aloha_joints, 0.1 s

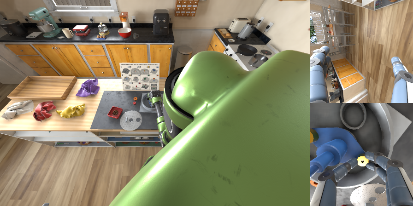R joints 40 -1 97 12 -58 162, 432 -495 71, 0 0 -100, -91 42 0, 15, tips 0 -16 144, 12 16 147, -12 16 146. L joints 30 -17 140 0 -107 0, 408 408 267, 71 41 -57, -49 -28 -82, 126, tips 0 75 145, 12 -74 147, -12 -74 147. Torso joints 768. Base. Head -54 56. Camera 74 -59 922, 33 -45 -83, -81 -59 0
[0.518, -0.304, 2.438, -0.002, -1.866, 0.005, 1.00, 0.000, 0.075, 0.145, 0.012, -0.074, 0.147, -0.012, -0.074, 0.147, 0.705, -0.015, 1.697, 0.208, -1.012, 2.820, 0.12, 0.000, -0.016, 0.144, 0.012, 0.016, 0.147, -0.012, 0.016, 0.146, 0.768, 0.000, 0.000, 0.000, -0.938, 0.974]

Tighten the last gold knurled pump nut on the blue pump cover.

[0.518, -0.304, 2.437, -0.002, -1.866, 0.005, 1.00, 0.000, 0.075, 0.145, 0.012, -0.074, 0.147, -0.012, -0.074, 0.147, 0.714, -0.007, 1.691, 0.262, -1.034, 2.732, 0.00, 0.000, -0.014, 0.143, 0.012, 0.014, 0.146, -0.012, 0.014, 0.145, 0.768, 0.000, 0.000, 0.000, -0.937, 0.974]
